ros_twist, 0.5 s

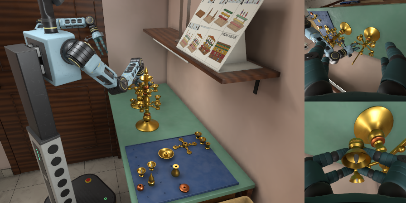R 590 -81 163, 31 2 -95, -7 100 0, 16, tips 19 -15 109, 19 18 110, -19 11 108, -19 -10 107. L 460 201 420, -2 -59 -81, 56 66 -50, 112, tips 19 66 131, 19 -66 131, -19 -66 131, -19 66 131. Base. Camera -369 -1130 782, 63 63 -45, 71 -71 -1

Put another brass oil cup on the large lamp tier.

right_twist: {linear: {x: -0.001, y: 0.000, z: -0.002}, angular: {x: 0.00, y: 0.00, z: 0.03}}
right_gripper: {position: 0.013}
right_thumb: {thumb_x: 0.000, thumb_y: -0.004, thumb_z: 0.004}
right_index: {index_x: 0.000, index_y: 0.006, index_z: 0.004}
right_middle: {middle_x: 0.000, middle_y: 0.000, middle_z: 0.000}
right_ring: {ring_x: 0.000, ring_y: 0.000, ring_z: 0.000}
left_twist: {linear: {x: 0.000, y: 0.000, z: 0.000}, angular: {x: 0.00, y: 0.00, z: 0.00}}
left_gripper: {position: 0.112}
left_thumb: {thumb_x: 0.000, thumb_y: 0.000, thumb_z: 0.000}
left_index: {index_x: 0.000, index_y: 0.000, index_z: 0.000}
left_middle: {middle_x: 0.000, middle_y: 0.000, middle_z: 0.000}
left_ring: {ring_x: 0.000, ring_y: 0.000, ring_z: 0.000}
cmd_vel: {linear: {x: 0.000, y: 0.000}, angular: {z: 0.000}}
